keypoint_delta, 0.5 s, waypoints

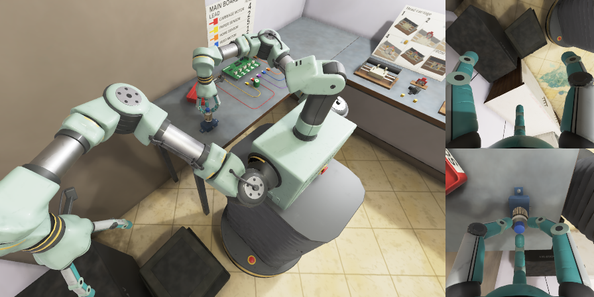R -75 663 702, 0 100 0, 22 0 -98, 30, tips 0 -23 147, 20 11 147, -20 11 147. L -296 509 82, 0 100 0, 73 0 68, 142, tips 0 82 147, 71 -41 147, -71 -41 147. Base. Camera 787, -1 81 58, 100 1 0

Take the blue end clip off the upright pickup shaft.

R500502499502501489496501512t500506500i494496500m506496500 L500500500500500500500500500 B500500500
